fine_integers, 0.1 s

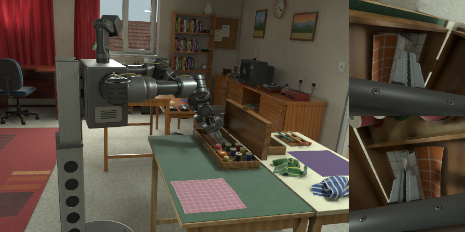R 706 -48 65, 52 -9 -85, -84 14 -53, 2. L 739 144 66, 52 -8 -85, 84 -14 53, 2. Base. Camera -172 -1456 642, 37 89 -27, 93 -37 5
70579,-4819,6479,-17614,20764,-5919,211,73855,14433,6603,20457,17302,4955,203,0,0,0

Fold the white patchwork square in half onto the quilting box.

69019,-4625,5226,-17628,20768,-5918,548,72289,14747,5341,20461,17301,4938,453,1,0,-1
